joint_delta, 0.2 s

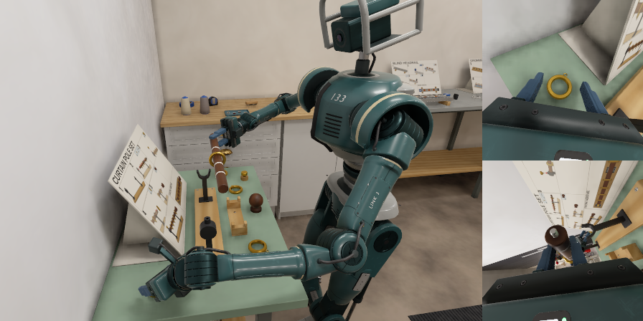R joints 9 68 -28 128 -135 5 112, 463 -170 202, 72 68 -9, -13 0 -99, 27. L joints 38 30 -15 62 -107 65 -56, 641 284 37, 52 -57 -64, -73 -68 1, 72. Torso joints 477. Base. Camera 518 833 605, -14 -89 -43, -99 16 -1

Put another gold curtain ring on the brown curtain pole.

R498499501499500496501473 L505486495463502482472500 B500500500
